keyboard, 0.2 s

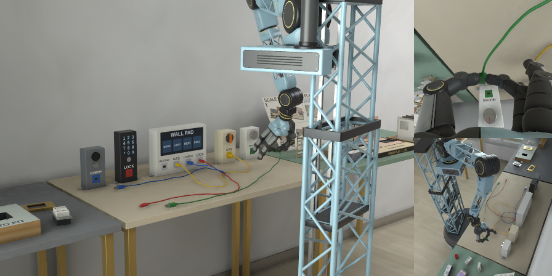R 320 567 2552, -16 93 34, -92 -2 -40, 9, tips 0 -18 157, 30 94 177, 0 14 159, -30 94 177. Base. Camera 638, 0 20 98, 100 -1 0

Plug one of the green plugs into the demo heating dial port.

> a13 f2 w25 q8 l1 x9
